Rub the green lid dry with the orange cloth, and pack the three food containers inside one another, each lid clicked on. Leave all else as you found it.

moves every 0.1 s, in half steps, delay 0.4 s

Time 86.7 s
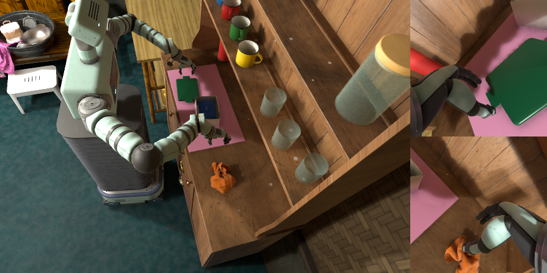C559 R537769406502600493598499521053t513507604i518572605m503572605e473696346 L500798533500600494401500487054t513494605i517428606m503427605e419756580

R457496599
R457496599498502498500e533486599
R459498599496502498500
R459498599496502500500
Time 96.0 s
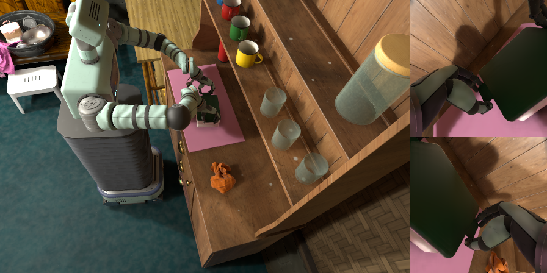C559 R531788444504597478600498509036t513515604i518564605m504563605e495703390 L526788489500600492401499489034t513485604i518436605m503440605e461761550

R498496500t500500499i500501500m500499500 L498496498t500499500i500500501m500500501
Rt500499500m500501500 Lt500501500i500499500m500499500
Rt500498500i500502500m500502500 Lt500502500i500499500m500498500
Rt500498500i500503500m500503500 Lt500503500i500498500m500497500
Rt500497500i500503500m500503500 Lt500503500i500497500m500497500
Rt500492500i500508500m500509500 L498496500t500507500i500492500m500488500
Rt500487500i500513500m500513500 Li500494500m501487500
Rt500483500i500517500m500517500 Lm501491500
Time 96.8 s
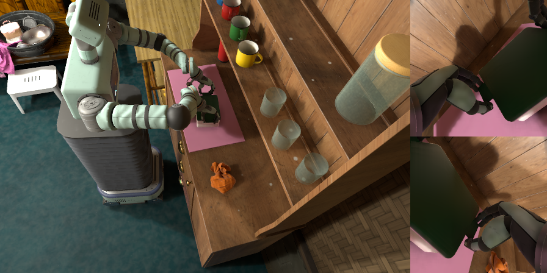C559 R531788444504597478600498509039t512513604i518566605m503565605e495703390 L526788489500600492401499489037t513486605i518434606m503439605e461761550

Rt500483499i500514499m500517500 Lm501498500
Ri500509499
hold
Lm500501500
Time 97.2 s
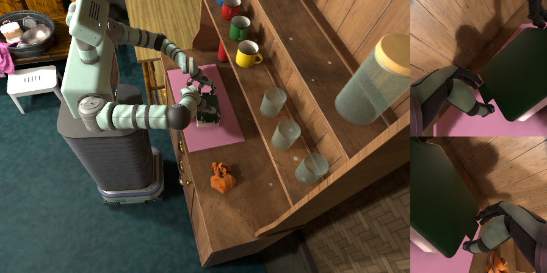C559 R531788444504597478600498509054t512507604i518574606m503573605e495703390 L526788489500600492401499489051t513492605i518428606m503429605e461761550

hold
hold
hold
hold
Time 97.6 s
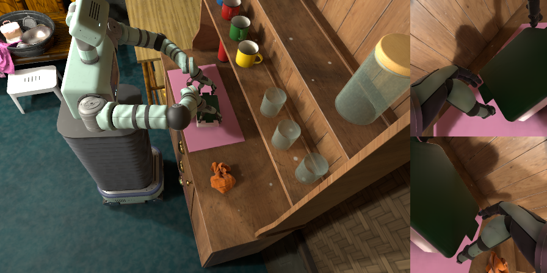C559 R531788444504597478600498509081t512490603i518588605m503590605e495703390 L526788489500600492401499489054t513494605i518427606m504427605e461761550

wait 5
R498492498 L498490498
R496482496 L498480498502500500500
R492472481 L500472482504500500500
R486464457 L502472454506500499500
R478466432 L505480426508500499500
R473474415 L508490410508500499500
R472480409e469476421 L508500416506500499500
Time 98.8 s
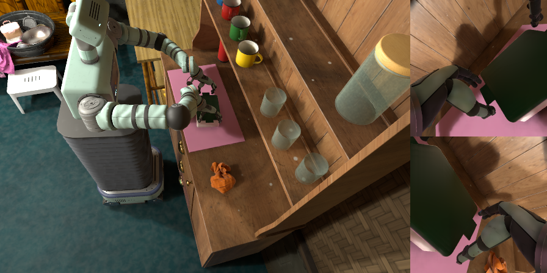C559 R531786443504597478600498509081t512490603i518588605m503590605e495702390 L527786489500600493401499489054t513494605i518427606m504427605e462760550

R472482409e463476422 L504508438504500500500
R472484415e459486422 L501512466502500500500
R474486427 L499512488
R482490450 L496508500
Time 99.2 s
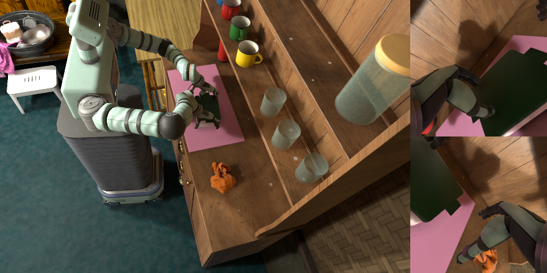C559 R526779425504597478600498510081t512490603i518588605m503590605e489695372 L529783471500600499401500489054t513494605i518427606m504427605e471758533

R490494479 L498502504
hold
Li499500499
Li499500499
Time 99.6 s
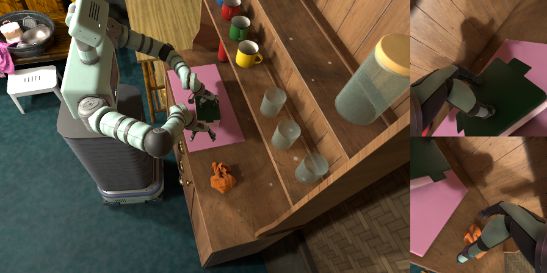C559 R521777410504598478600498509081t512490603i518588605m503590605e481693359 L529786466500600501401500489054t513494605i518427606m504427605e472758529

hold
hold
R500496502
hold
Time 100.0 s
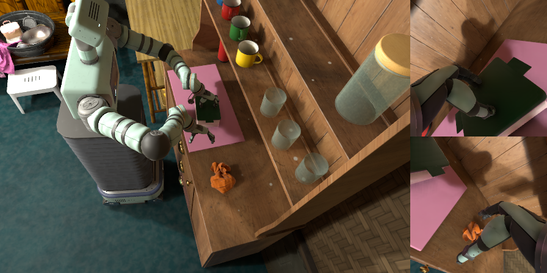C559 R520777409504597478600498509081t512490603i518588605m503590605e480692356 L529786466500600500401500489054t513494605i518427605m504427605e472759529

hold
Lt499500500m499500501
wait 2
L498504502
L498510502m500499500
L498516502t501500500
L498520502
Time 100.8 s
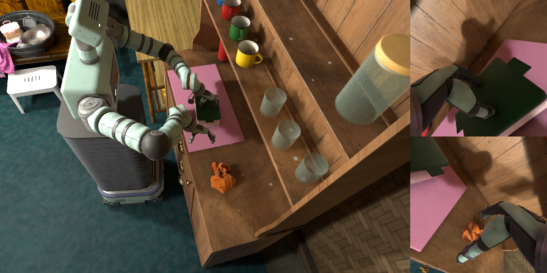C559 R521777409504597478600498509081t512490603i518588605m503590605e480692356 L529786466500600500401500489054t512494604i517427605m503428605e472758529

L498522502
L498522502
L498524502i501500501
L498526502m500499502
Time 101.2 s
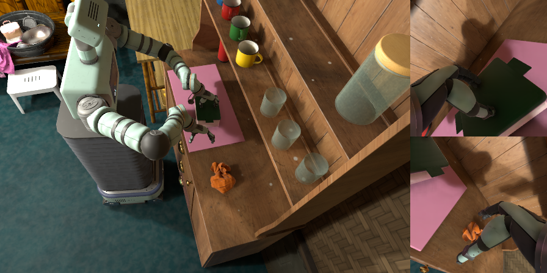C559 R520776409504597478600498509081t512490603i518588605m503590605e480692356 L529786466501600500401501489054t512494604i517427605m503428605e472759529

Lt501499501
hold
Lm500498502
hold
Li501500500
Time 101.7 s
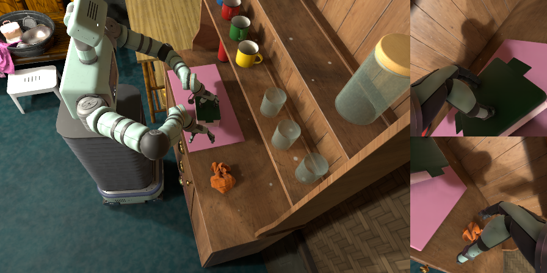C559 R520776409504597478600498509081t512490603i518588605m503590605e480693356 L529786466501600500401501489054t512494604i517427605m503428605e472759529

hold
L502498502500500500500t501503500i501497500m501494501
L500498502t502510500i501490500m501487501
L496494504t501516499i500485499m501481499
L481474508t500514498m500480499
L469454513500500500500i499493498m500488498
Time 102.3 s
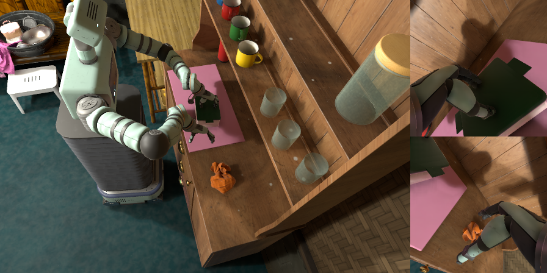C559 R520776409504597478600498509081t512490603i518588605m503590605e480693356 L529786466500600500401500489054t513494605i518427606m503428605e472759528

L452444522m499499499
L439444529t499501500m499503500
L433448534e493494532
R498498502 L431454534e502470544
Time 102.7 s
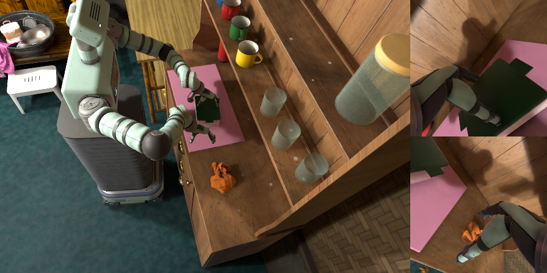C559 R521777409504597478600498509081t512490603i518588605m503590605e480692356 L527781468501600500401501489081t513510603i518412605m504407605e472759530

L435468532e509446557
L443482529502500502500e511436555
L466490517e507456533
L487494507
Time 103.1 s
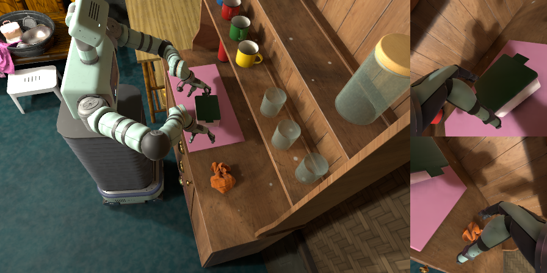C559 R521776409504597478600498509081t512490603i518588605m503590605e480692356 L515772473501600500401501489081t513511603i517414605m503409605e470759535

hold
hold
hold
hold
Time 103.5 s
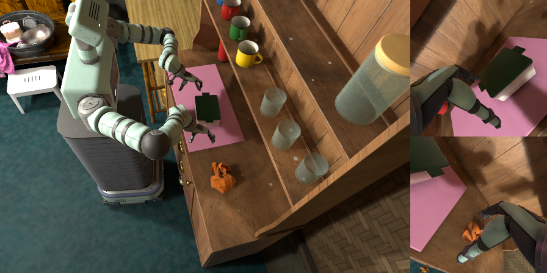C559 R521776409504597478600498509081t512490603i518588605m503590605e480692356 L505768478501600500401501489081t512511603i517414605m503410605e472747546

hold
hold
hold
hold
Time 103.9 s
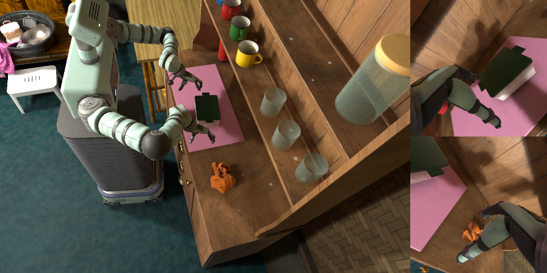C559 R521777409504597478600498509081t512490603i518588605m503590605e480692356 L505768478500600501401500489081t512511603i517414605m503410605e472747546

hold
hold
hold
hold
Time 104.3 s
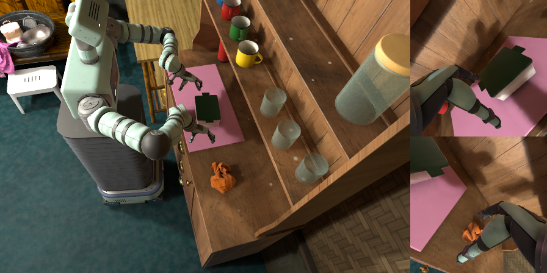C559 R521777409504597478600498509081t512490603i518588605m503590605e480692356 L505768478500600501401500489081t512511603i517414605m503410605e472747546

hold
hold
hold
hold
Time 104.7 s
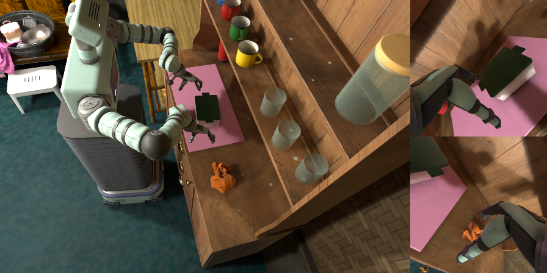C559 R521777409504597478600498509081t512490603i518588605m503590605e480692356 L505768478500600501401500489081t512511603i517414605m503410605e472747546

done
